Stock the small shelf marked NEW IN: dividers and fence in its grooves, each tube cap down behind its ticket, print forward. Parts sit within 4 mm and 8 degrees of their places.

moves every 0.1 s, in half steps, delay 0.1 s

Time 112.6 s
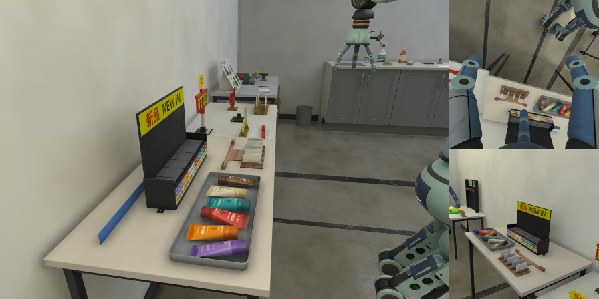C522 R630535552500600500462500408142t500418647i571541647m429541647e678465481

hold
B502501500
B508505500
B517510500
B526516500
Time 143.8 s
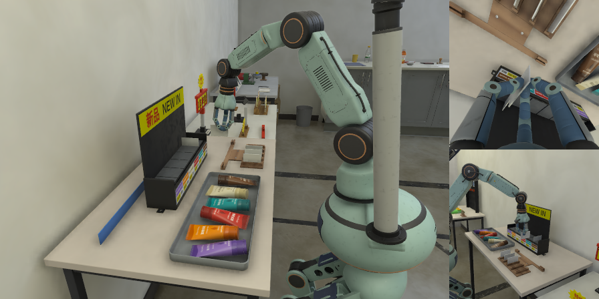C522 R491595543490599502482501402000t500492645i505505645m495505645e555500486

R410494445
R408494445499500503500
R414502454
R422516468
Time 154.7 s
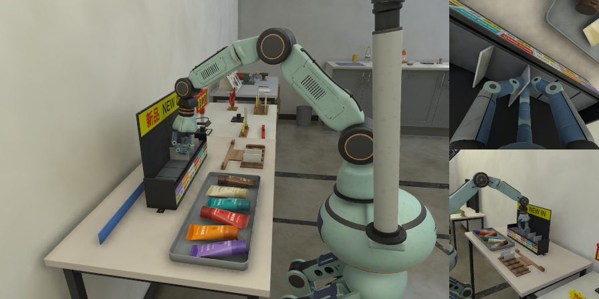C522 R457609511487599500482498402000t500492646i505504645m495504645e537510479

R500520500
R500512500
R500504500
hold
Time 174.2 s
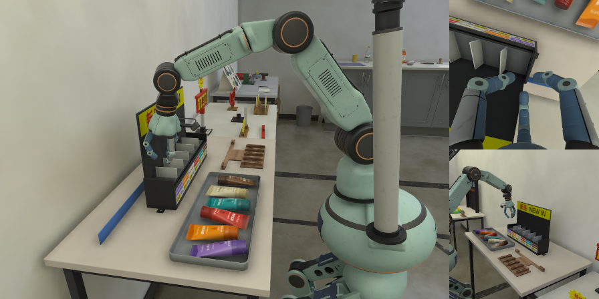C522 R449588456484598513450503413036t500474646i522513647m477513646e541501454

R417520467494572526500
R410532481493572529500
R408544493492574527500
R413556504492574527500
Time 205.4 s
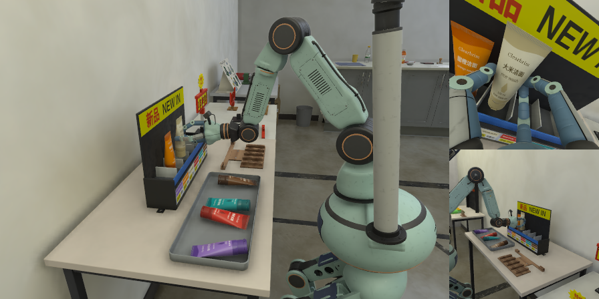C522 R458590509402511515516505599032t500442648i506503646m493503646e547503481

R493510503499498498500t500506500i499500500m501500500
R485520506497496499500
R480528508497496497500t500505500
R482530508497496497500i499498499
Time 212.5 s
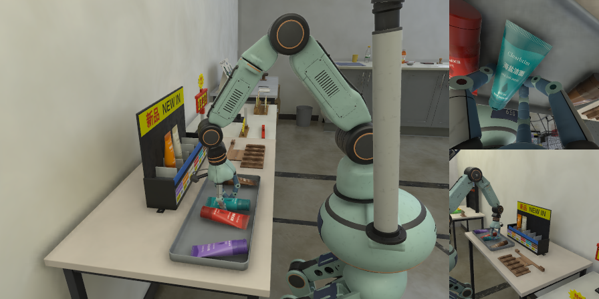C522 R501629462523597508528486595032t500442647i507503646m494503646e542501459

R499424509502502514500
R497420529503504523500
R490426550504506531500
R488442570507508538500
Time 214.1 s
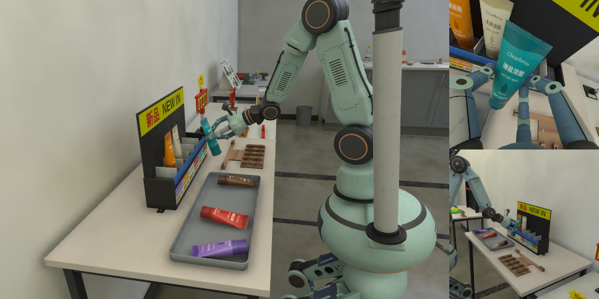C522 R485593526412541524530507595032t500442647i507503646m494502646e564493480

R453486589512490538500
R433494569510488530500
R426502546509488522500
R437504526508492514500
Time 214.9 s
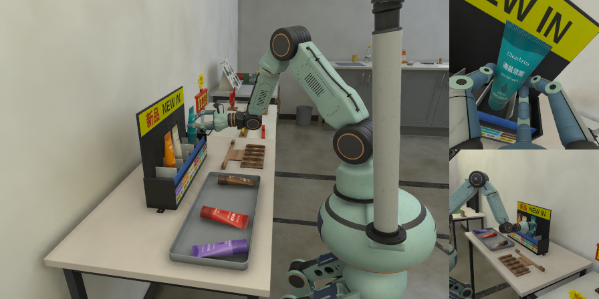C522 R465590546402511516516505599032t500442647i507503646m494502646e551509499

hold
hold
R492510501498498501500i498501500m501501500
R484520504497496499500t500506500i499500500
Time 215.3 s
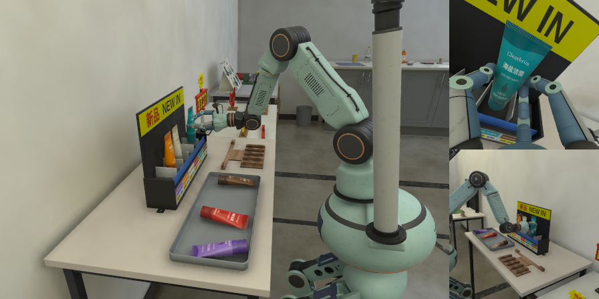C522 R464590546402511515516505599032t500442647i507503646m494502646e551510499

R480530508497496497500t500505500m501500499
R482534508495496498500t500503500i499497499m502497498
R489530505
R496522502
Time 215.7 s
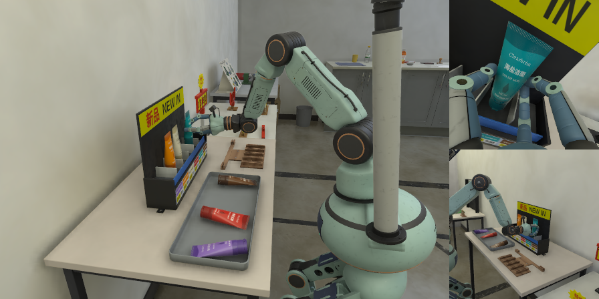C522 R460597547401512512513508599033t500443647i507505646m493505646e547516503

R500514500
R502508499
R502506499
R500504500
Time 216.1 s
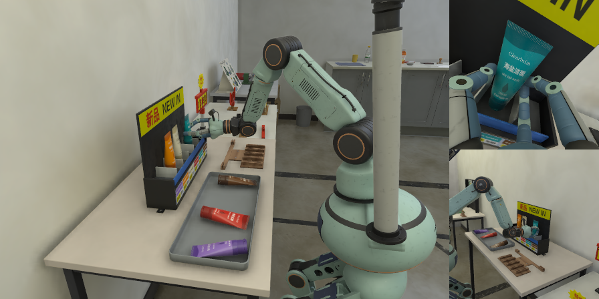C522 R460599547401512512513508599033t500442647i508504647m494504646e547517504

hold
hold
Rt500494499i499500500m498501500
Ri499500500
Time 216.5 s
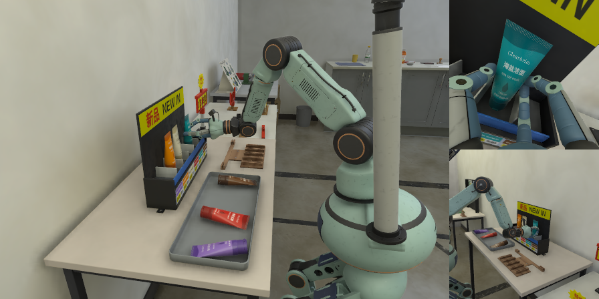C522 R460599547401512512513508599034t500440647i508504647m494504646e547517504

Rt500494499i500500499
Ri501500500
Rt500499500i501501500
Rt500501501m500500501
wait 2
Rt500501500
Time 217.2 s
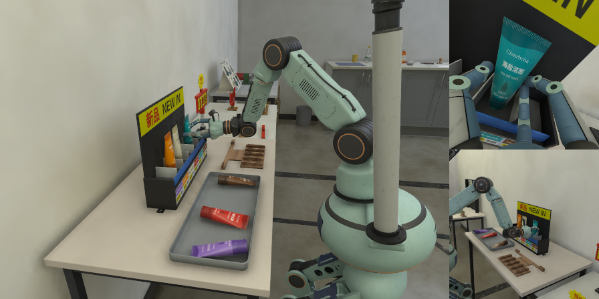C522 R460600547401512512513508599039t500437647i508504646m492505647e547517504

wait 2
R501500502
R503500503
R517496499
R533492495
R552488485500498496500
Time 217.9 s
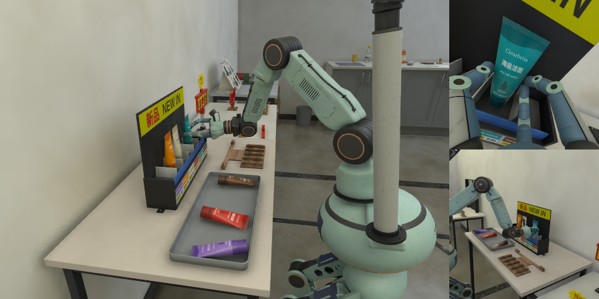C522 R463599547402512512513508599038t500437647i508504646m492505647e548516504

R568488470501500491500
R566492444499502481500
R552500418498502468500
R535506397496502460500
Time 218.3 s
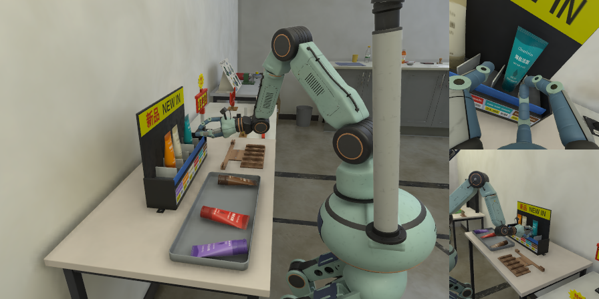C522 R476598538403523513515507599038t500437647i508504646m492505647e556504495

R519510386498500458500
R512514384499500455500
R511518385497502451500
R506524389496504450500
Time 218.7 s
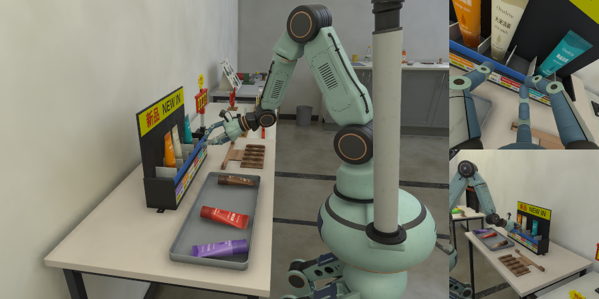C522 R481601514416552514518503598038t500437647i508504646m492505647e564491474

R501530389497504447500
R495536389495502446500
R490536394494502448500
R487536391493502453500
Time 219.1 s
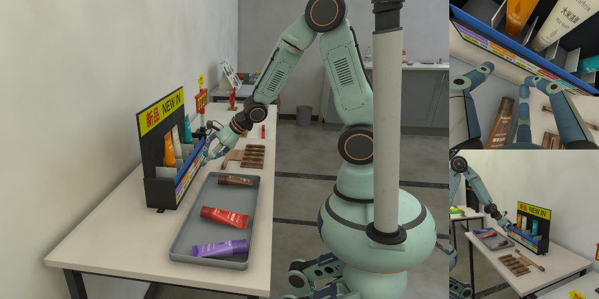C522 R482608490442580514521498598038t500437647i508504646m492505647e566488463

R489536385490500456500
R493532384489496459500
R494528381488494462500
R499524383487494464500
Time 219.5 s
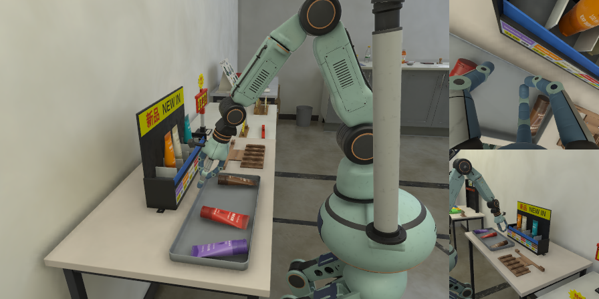C522 R481615465471595508520497598038t500437647i508504646m492505647e556492459

R504520386486494467500
R509514388487492469500
R514512388488490470500
R518510388488490470500
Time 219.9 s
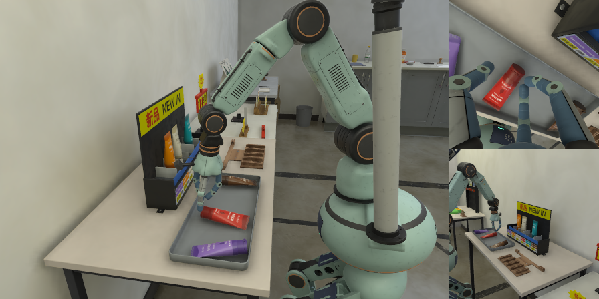C522 R483619440495600500514501599038t500437647i508504646m492505647e547497451

R520508392488490470500
R520508403487490475500
R522508417489490479500
R518512445493494483500
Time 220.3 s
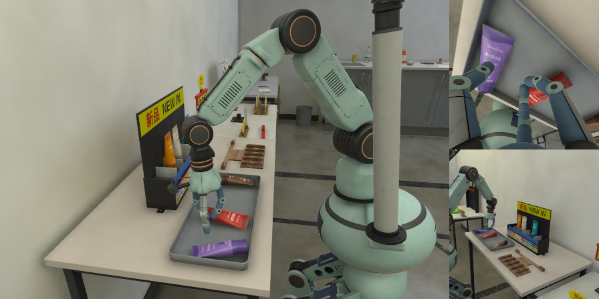C522 R488620417515599492507507600038t500437647i508504646m492505647e540503444

R510516472496498491500
R504512488497500497500
hold
hold
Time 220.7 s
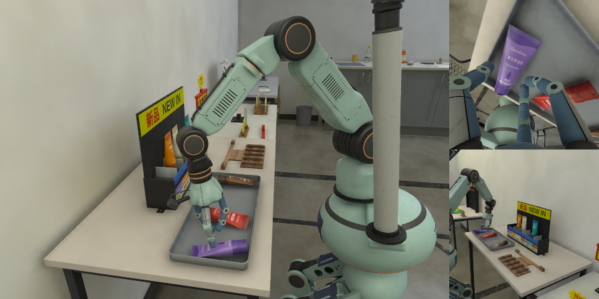C522 R491622410521597490506509599039t500437647i508504646m492505647e537505442

hold
R503512497500498500500t500501500
R507526495
R508532494
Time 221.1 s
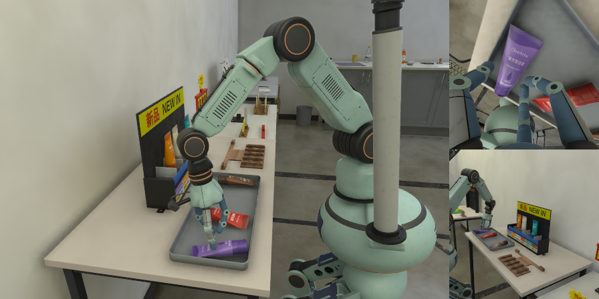C522 R491625410521597490505509599038t500437647i508504646m492505647e536506441

R507532495
R505530496
R506526498
R504514498
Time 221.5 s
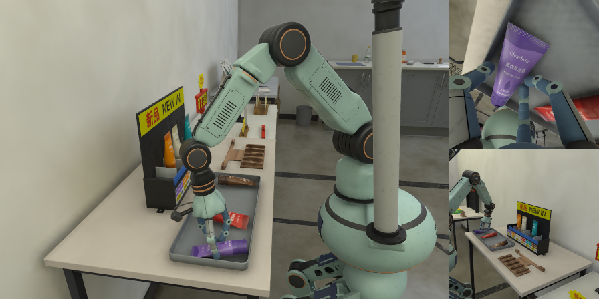C522 R493632409521597490505509599038t500437647i508505646m492505647e534508440

R502504499
hold
hold
Rt500512500i497498499m503498499
Rt500513501
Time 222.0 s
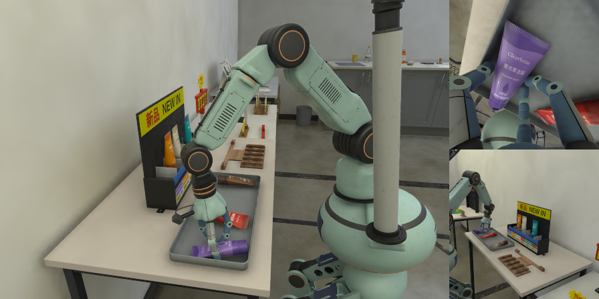C522 R493632409521597490505509599038t500437647i508505646m492505647e534509439

Rt500513500
Rt500514500i496497498m503498498
Rt500514499i494494496m505496496
Ri495492496m505494496
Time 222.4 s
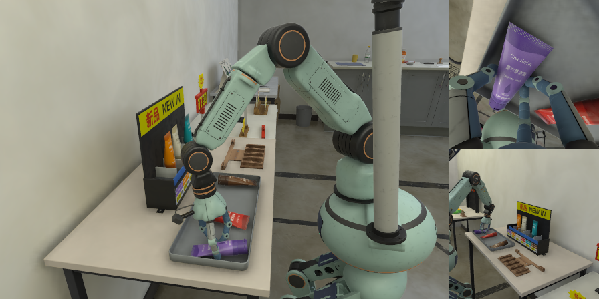C522 R493632409521597490505509599032t500446647i507507647m493506647e534508440

Ri496490496m505492496
Rm504491496
Ri496492497
hold
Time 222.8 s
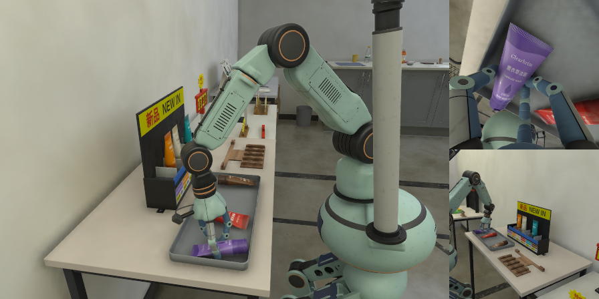C522 R493632409521597490505509599032t500446647i507506647m493506646e534508440

hold
R498484501
R496466502499500503500
R494446507
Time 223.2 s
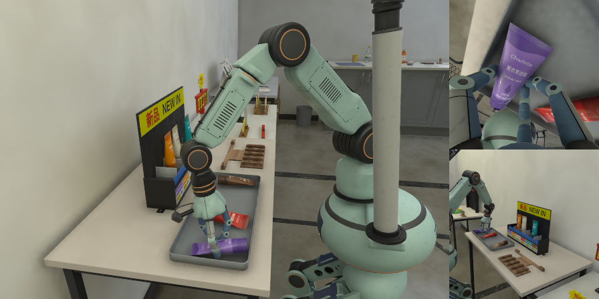C522 R492629409520597490505509599032t500446647i507506647m493505646e536507440

R490430513499502507500
R480420530496504517500
R472418546493508529500
R465424562491510541500
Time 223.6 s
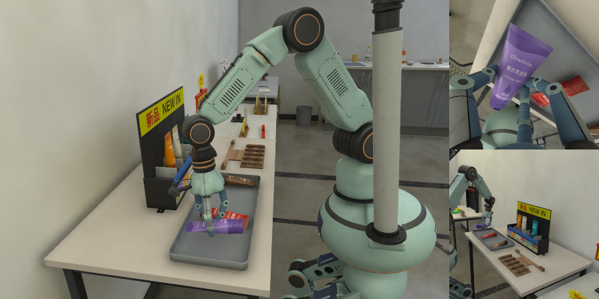C522 R488612415507599486507513599032t500446647i507506647m493505646e547497447

R461432573491514551500
R457444579494516559500
R452452583497518566500
R454460578504518566500
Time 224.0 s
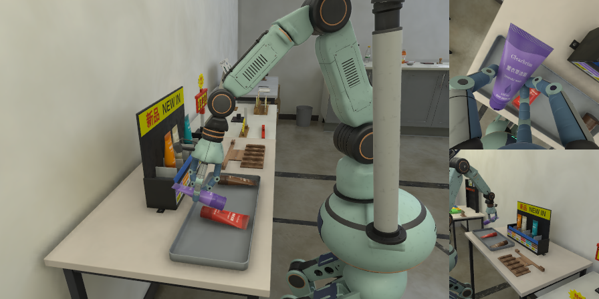C522 R479601430469593482510522597032t500446647i507506647m493505646e562489454

R457466572507518564500
R460470571511520563500
R465474577516522558500
R471476581521524556500
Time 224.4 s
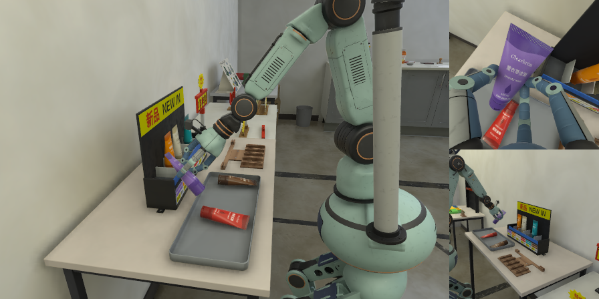C522 R467592448425566497515521597032t500446647i507506647m493505646e571486457

R477478575522522554500
R480484571525520550500
R478490566527518549500
R467506557525514544500
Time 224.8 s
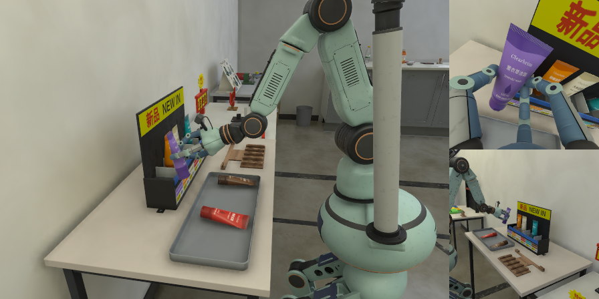C522 R462587465407531519523511597032t500446647i507506647m493505646e559490458

R458522546522508536500
R459522526514504522500
R468514511504502509500
R482506503502500504500
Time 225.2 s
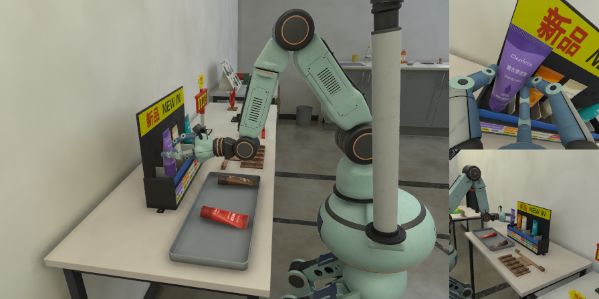C522 R453590472404512525526506596032t500446647i507506647m493505646e542501459

R492502501
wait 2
R500500500
hold
R498502501
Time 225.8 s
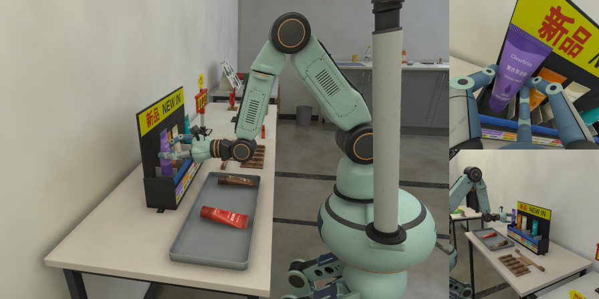C522 R452590472404511525526505597032t500446647i507506647m493505646e541501459

R492510501t500507500i498495498m503495498
R486520504498502501500
R484530504
R486534504500502500500
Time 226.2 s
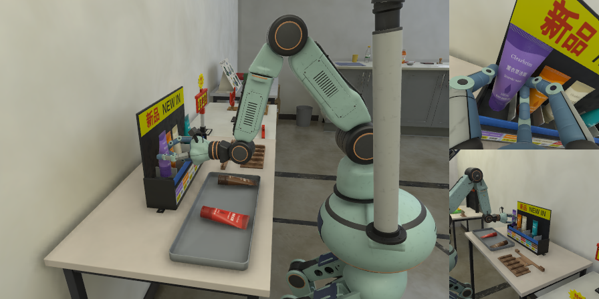C522 R450593473404511526526506596032t500445647i507506647m492505647e537505460

R490528502
R496520500
R500514500
R500508500
